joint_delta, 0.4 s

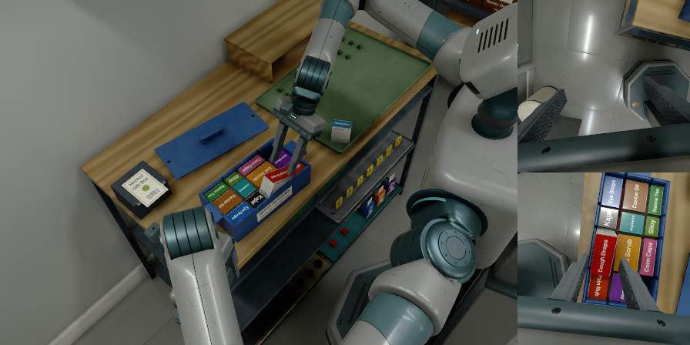R joints 97 31 -96 130 -101 64 31, 477 3 136, 15 38 -91, 95 -32 2, 51. L joints 117 82 -89 126 -70 110 -127, 391 449 271, 0 0 -100, 9 -100 0, 128. Torso joints 651. Base. Camera 116 669 1087, 34 -51 -79, -88 -47 -8

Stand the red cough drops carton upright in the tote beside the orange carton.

R497499498502490501514500 L500500500501500500501500 B500500500
